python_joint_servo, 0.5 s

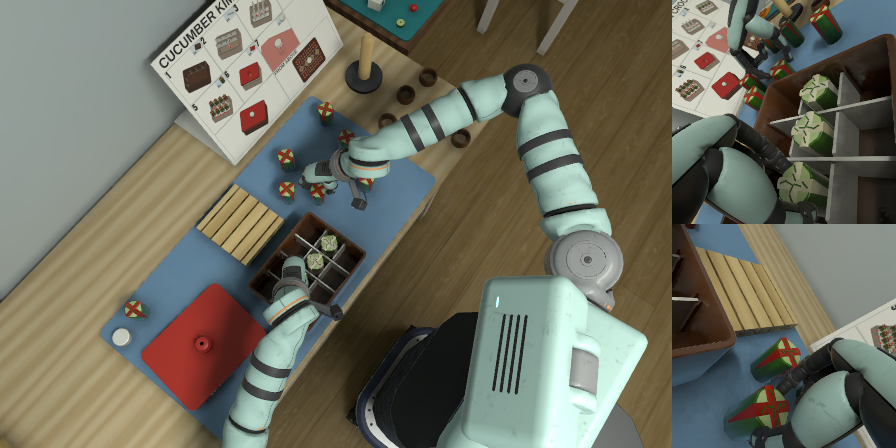R joints 95 66 -91 107 -132 50 -140, 578 -155 67, 0 0 -100, 90 43 0, 22, tips 12 15 105, 13 63 105, 5 37 62. L joints 62 39 -45 117 77 -93 58, 487 26 74, 0 0 -100, -71 71 0, 21, tips 13 -16 104, 13 -61 105, 5 -37 53. Torso joints 169. Base. Camera 300 165 1105, 18 -26 -95, -80 -60 1
right.servo_j([1.665, 1.153, -1.596, 1.860, -2.301, 0.865, -2.449])
right.gripper.move(0.022)
right.move_thumb(0.012, 0.015, 0.105)
right.move_index(0.013, 0.063, 0.105)
right.move_middle(0.005, 0.037, 0.062)
left.servo_j([1.086, 0.687, -0.785, 2.038, 1.341, -1.630, 1.007])
left.gripper.move(0.021)
left.move_thumb(0.013, -0.016, 0.104)
left.move_index(0.013, -0.061, 0.105)
left.move_middle(0.005, -0.037, 0.053)
torso.move(0.169)
base.move(0.000, 0.000, 0.000)

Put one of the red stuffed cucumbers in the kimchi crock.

right.servo_j([1.665, 1.155, -1.596, 1.863, -2.303, 0.865, -2.448])
right.gripper.move(0.004)
right.move_thumb(0.013, 0.025, 0.103)
right.move_index(0.014, 0.054, 0.103)
right.move_middle(0.005, 0.037, 0.059)
left.servo_j([1.127, 0.705, -0.754, 2.053, 1.415, -1.679, 1.037])
left.gripper.move(0.028)
left.move_thumb(0.013, -0.011, 0.104)
left.move_index(0.013, -0.066, 0.105)
left.move_middle(0.005, -0.037, 0.054)
